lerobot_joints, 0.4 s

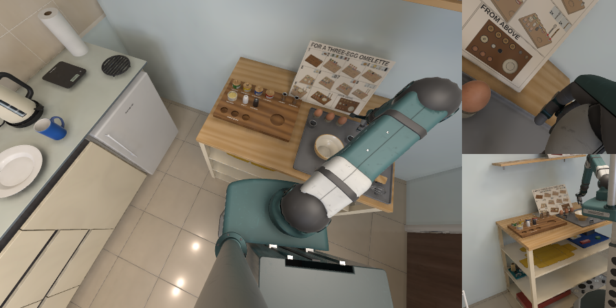R joints 43 59 87 -6 -11, 547 -450 954, -3 -12 -99, 82 -57 5, 29, tips 15 17 124, 15 77 125, 6 44 74. Torso joints 800. Base. Camera -2 178 1727, 39 4 -92, 10 -100 0
{"j1.pos": 43.5, "j2.pos": 58.6, "j3.pos": 87.0, "j4.pos": -5.7, "j5.pos": -10.6, "grip.pos": 30, "thumb_x.pos": 15.0, "thumb_y.pos": 16.7, "thumb_z.pos": 124.2, "index_x.pos": 15.4, "index_y.pos": 76.8, "index_z.pos": 125.1, "middle_x.pos": 6.0, "middle_y.pos": 43.7, "middle_z.pos": 74.0, "t1.pos": 799.6, "forward.pos": 0.0, "left.pos": 0.0, "turn_left.pos": 0.0}

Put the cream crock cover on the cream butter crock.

{"j1.pos": 51.0, "j2.pos": 66.6, "j3.pos": 69.3, "j4.pos": 6.0, "j5.pos": -3.3, "grip.pos": 30, "thumb_x.pos": 15.0, "thumb_y.pos": 16.4, "thumb_z.pos": 124.2, "index_x.pos": 15.4, "index_y.pos": 76.4, "index_z.pos": 125.1, "middle_x.pos": 6.5, "middle_y.pos": 43.9, "middle_z.pos": 74.0, "t1.pos": 799.7, "forward.pos": 0.0, "left.pos": 0.0, "turn_left.pos": 0.0}
